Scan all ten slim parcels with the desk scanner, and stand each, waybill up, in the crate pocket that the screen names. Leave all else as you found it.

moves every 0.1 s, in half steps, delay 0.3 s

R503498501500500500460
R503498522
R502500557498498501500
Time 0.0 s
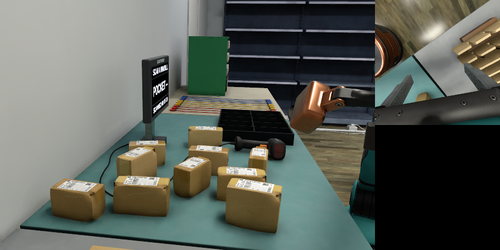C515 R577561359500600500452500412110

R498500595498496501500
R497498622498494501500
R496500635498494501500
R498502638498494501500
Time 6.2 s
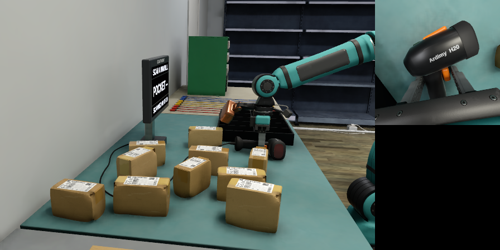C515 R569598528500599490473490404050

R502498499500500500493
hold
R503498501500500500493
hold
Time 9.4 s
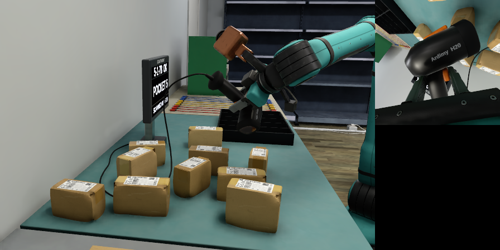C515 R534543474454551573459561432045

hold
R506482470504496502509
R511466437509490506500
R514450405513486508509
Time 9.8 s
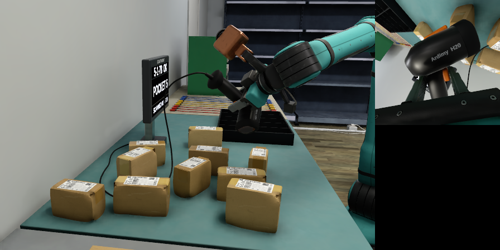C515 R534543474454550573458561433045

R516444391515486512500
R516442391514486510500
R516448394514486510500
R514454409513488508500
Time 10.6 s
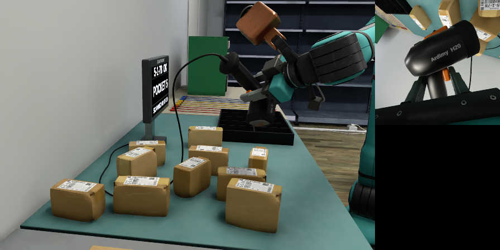C515 R537530448442537572461566435047

hold
hold
hold
hold
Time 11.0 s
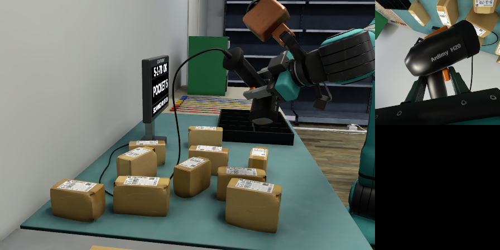C515 R538528442440534572461566436047

R504498502
hold
hold
hold
R504496502500500500509
hold
R503496501500500500509
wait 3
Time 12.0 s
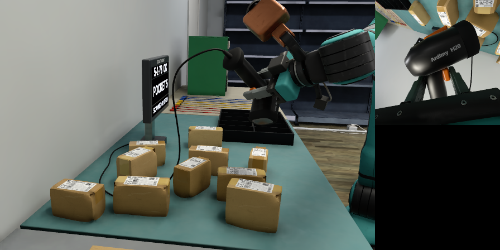C515 R538528442440534572462566436047

hold
R504496502501500502509
hold
R504496499500500500509
R504496499
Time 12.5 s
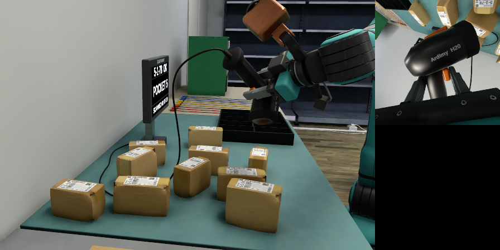C515 R538528442440534572462567436048

hold
hold
R503496501501500502492
hold
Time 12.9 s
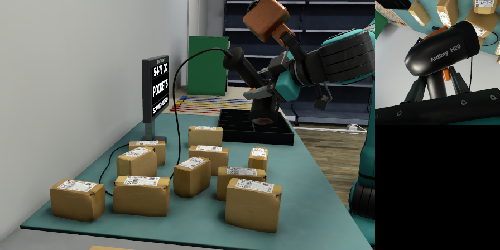C515 R538528442440534572462567436048

hold
hold
hold
R504498502498500501493
hold
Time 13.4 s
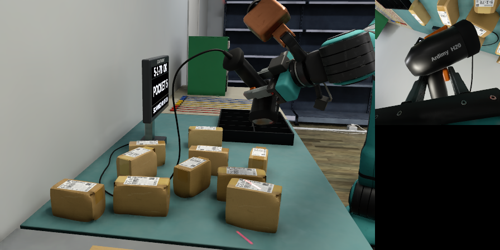C515 R538528442440534572461567436045

hold
R503496501
hold
R499496506500500500509
R482496524504500502500
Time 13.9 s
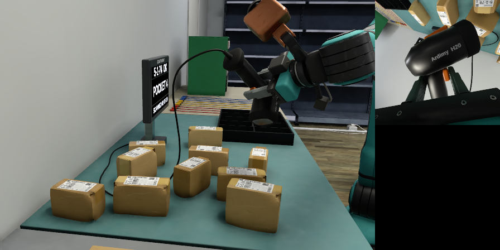C515 R538528442439534572461566436045

R461496550506500506509
R440498573509500506509
R429498585510500508509
R425496590511500509509
R424496591511500509500
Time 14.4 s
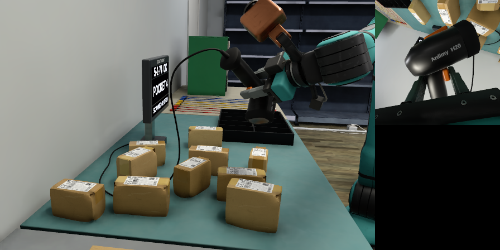C515 R536528444439533572461567436046

R428496586511500509509
R433496580511500509500
R444496568508500509509
R456496556507500507500
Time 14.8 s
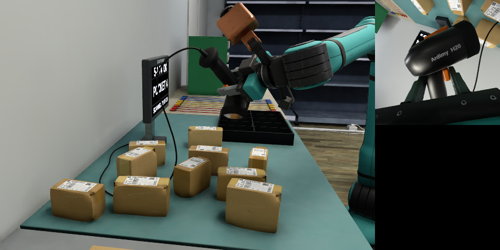C515 R523528459438525574457568441047

R474496537505500504509
hold
R499496506
hold
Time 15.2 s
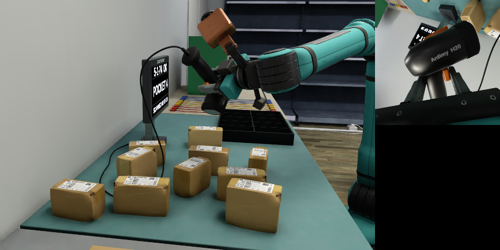C515 R512528471437519576454569445048

hold
hold
R503496501500500500492
hold
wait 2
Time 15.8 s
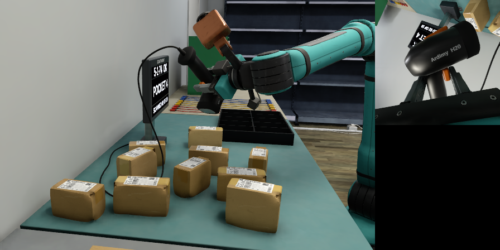C515 R510528474437517576454570445048

R503496501500500500493
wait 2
R473496477499498503509
R442498452
R411500427500496500509
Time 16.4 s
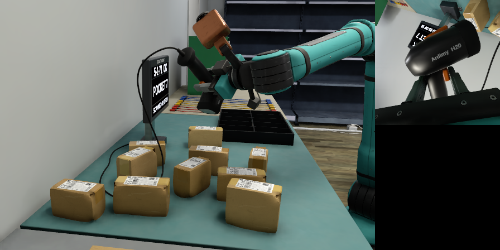C515 R510528474437518576454570445045

R398500414500496500500
R398496414500494500509
R403496418501494502500
R416496431501494502509
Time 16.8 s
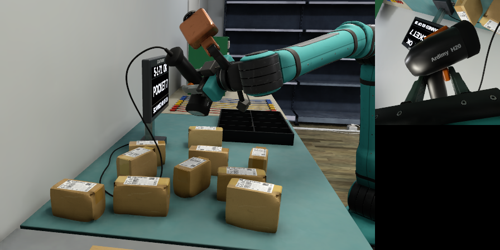C515 R502528467436518575454569445046

R432496444
R458496466501498502509
hold
R497496495501498502509
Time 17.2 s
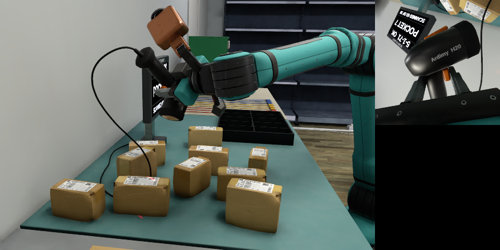C515 R484528452434518573456570444047

hold
hold
hold
hold
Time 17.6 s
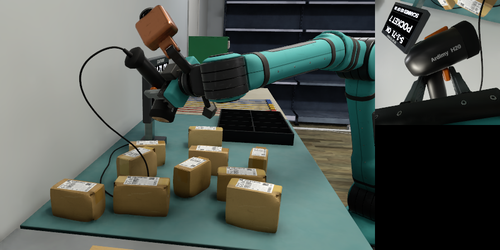C515 R480528449434517573456570444048

hold
hold
hold
R503496501500500500492
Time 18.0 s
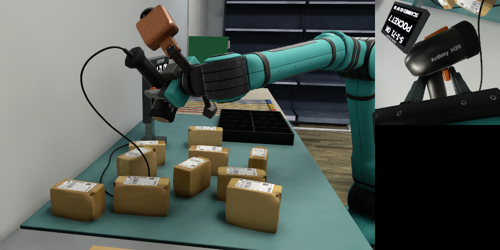C515 R480528449433517573456570443048

hold
hold
hold
R503496501500500500493
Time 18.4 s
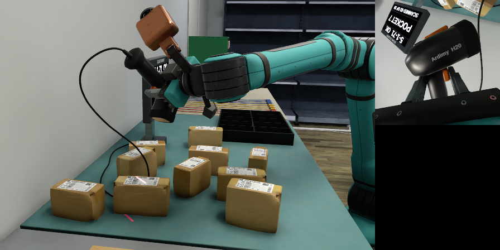C515 R480528449433517573456570443045

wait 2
R469496497498502501509
R433496489
R395500483500504500509
R381502480503504501500
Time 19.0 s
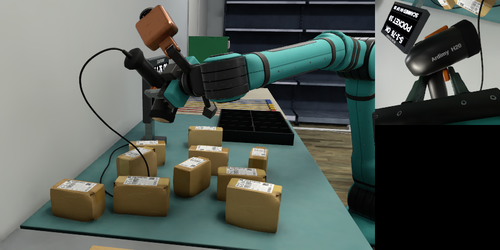C515 R480528449433517573456570443045

R381500480501504502509
R388498483501504502500
R404498485501504502509
R423498489
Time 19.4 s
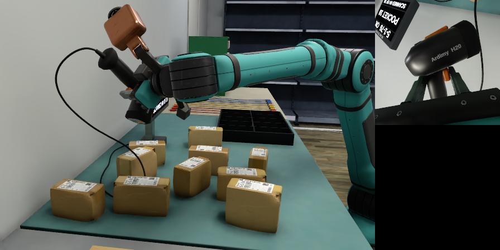C515 R463529446435518574455570444047

R452496493501500502509
hold
R497494499501500502509
hold
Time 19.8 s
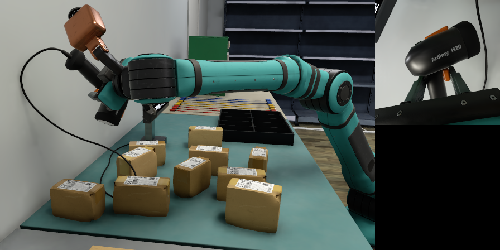C515 R447530443437518576454570445048

R503498501500500500500
hold
hold
R503496501500500500492
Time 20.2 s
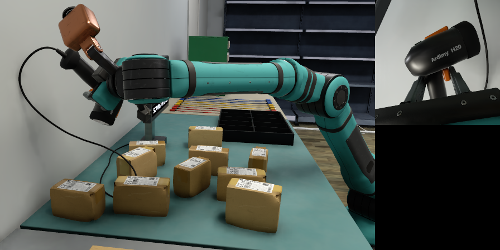C515 R445529443437517576453570446048

hold
hold
hold
hold
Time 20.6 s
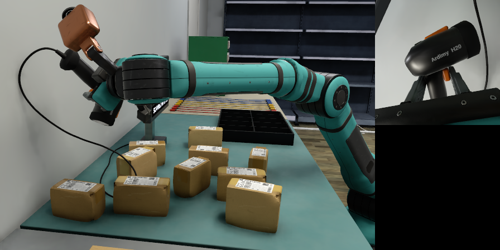C515 R445530443437517576454570445045

R506494501500500500493
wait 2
R503496501
hold
R507496507501500502509
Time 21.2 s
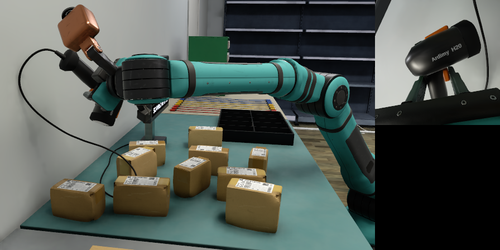C515 R445530443437517576454570445045

R527496530502504503500
R552498557506506506509
R576496582507508507500
R586500594510510508509
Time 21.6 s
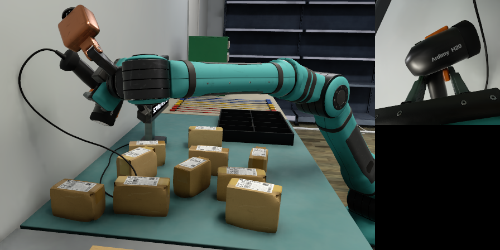C515 R445530443437517576454570446046

R591500601510512508500
R590504599512512507509
R587502596510512508500
R583502589510512508509
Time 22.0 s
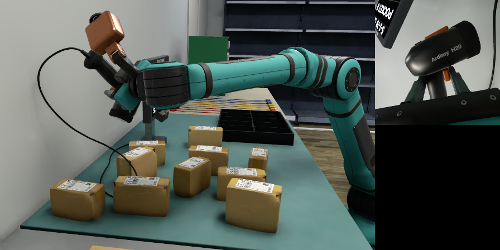C515 R456530456440510579448570451047

R571500575509510506500
R556500559506508506509
R535498539504506502500
hold
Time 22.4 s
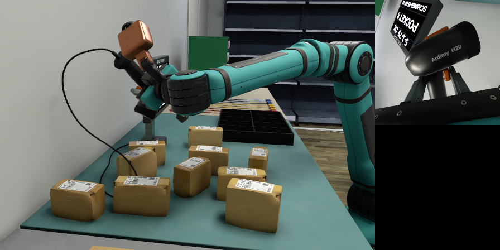C515 R469531470444504583443571458048

hold
hold
hold
hold
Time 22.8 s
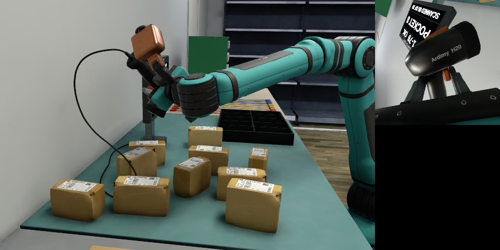C515 R476531478447500585440571462048

hold
R503496501500500500492
hold
hold
hold
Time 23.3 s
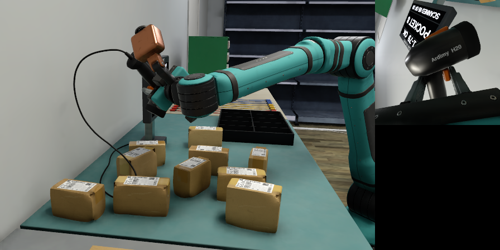C515 R476531478447500585440571463048

R503496501501500502493
hold
hold
hold
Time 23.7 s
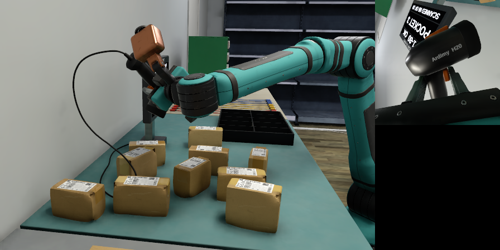C515 R476531478447500585440571463045

hold
hold
hold
R504494502
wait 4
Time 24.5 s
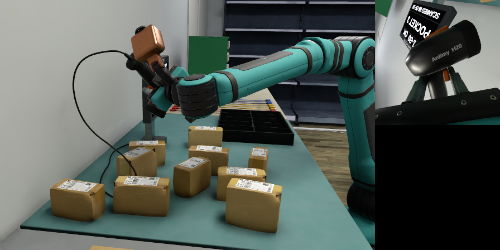C515 R476531478447500585440571463045

R522490533505506504509
R541486569512512507500
R556480599518516509509
R560480609519518511500
R555482598518518509509
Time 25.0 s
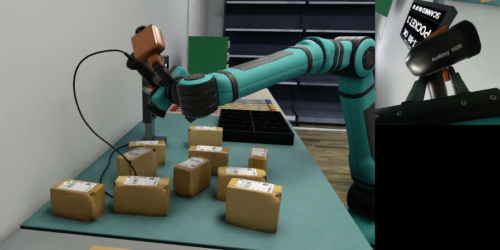C515 R476531479448499585439571464046

R546486580514516507500
R532490551511510505509
hold
R508494509501502502509
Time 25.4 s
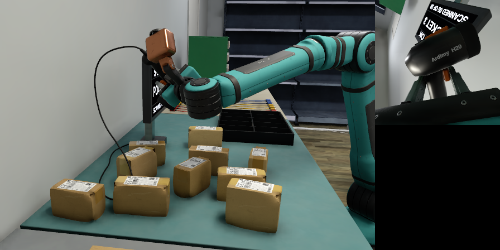C515 R485528496456487589433570477047

hold
R503496501500500500509
R503496501
hold
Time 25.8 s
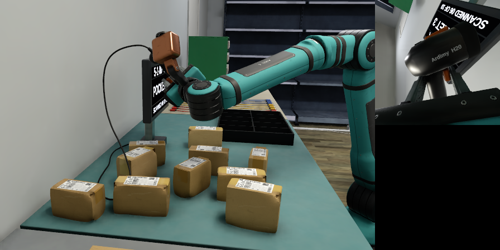C515 R488528502460482590430570483048

hold
hold
hold
R503496501498500501492
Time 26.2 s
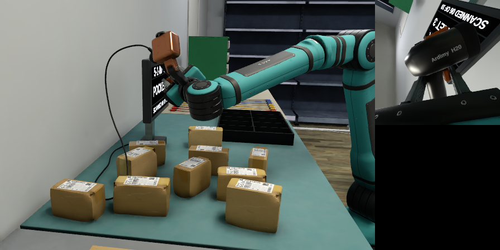C515 R488527502460482590431570483048

hold
hold
hold
R504496502500500500493
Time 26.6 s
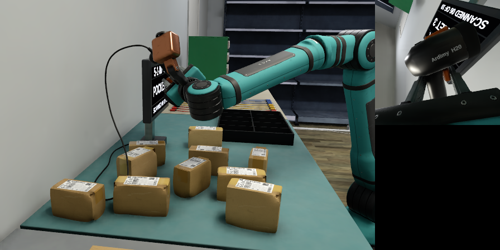C515 R488527502460483590431570483045

hold
hold
R503496501
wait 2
R524494525506496491509
R543490551514492481500
R565486577517488472509
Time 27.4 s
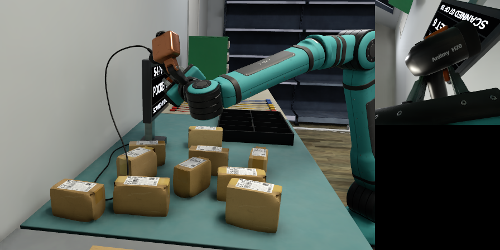C515 R488527502460483590431570482045

R573486588519486468500
R578488592520486465509
R578488592522484464500
R576488589520486465509
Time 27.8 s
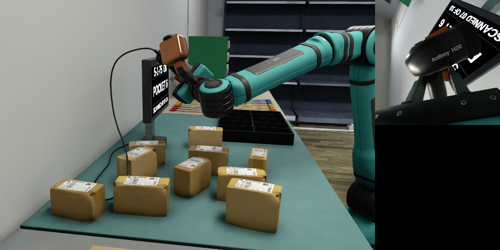C515 R495526510454481587439578485046

R571490582519486468500
R562490572516488473509
R550492558512490478500
R533494536507494486509
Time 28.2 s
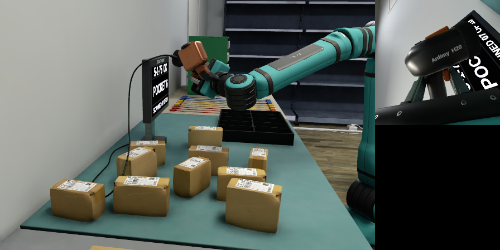C515 R507525525443481580457590491047

R517496518
hold
R504496502
hold
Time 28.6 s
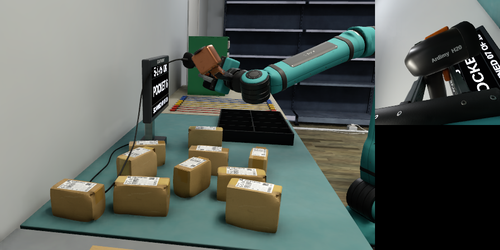C515 R514524534437483575469595496048

hold
hold
R503496501500500500492
hold
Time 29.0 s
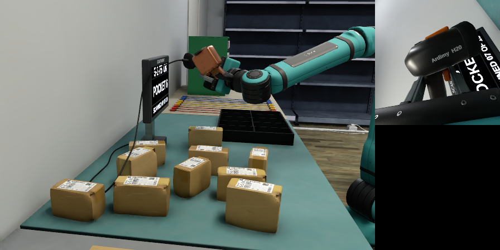C515 R515524534437483575469595496048

hold
hold
R503496501501500502493
hold
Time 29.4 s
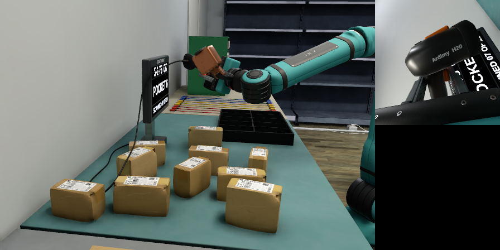C515 R515524534437483575470595496045

hold
R504498502500500500500
hold
R502496496497500499509
R502496467488504501500
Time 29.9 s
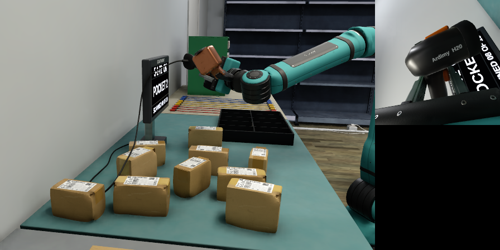C515 R515524534437482575469595496045

R502498431475510502509
R502500398465514502500
R502500381458514502509
R503500378457514500500
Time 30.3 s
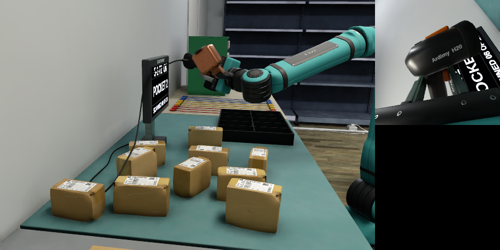C515 R515524532437485577469595493046

R504498382458514502509
R502498398464512500500
R502498417471510500509
R502498448481506501500
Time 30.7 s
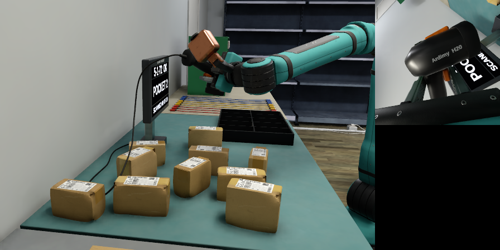C515 R515525513444504583467591474047

R503498476491504501509
hold
hold
hold
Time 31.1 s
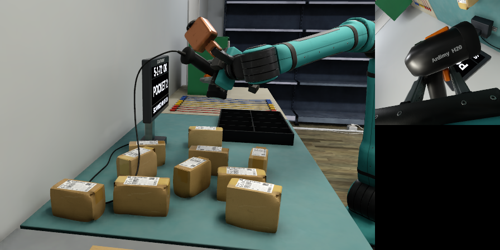C515 R515525500449517584466586462048

R503496501
hold
hold
hold
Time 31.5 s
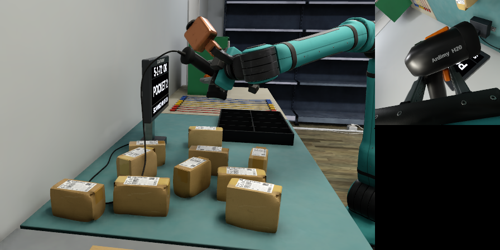C515 R515525499449517584465585461048

R503496501500500500492
hold
hold
hold
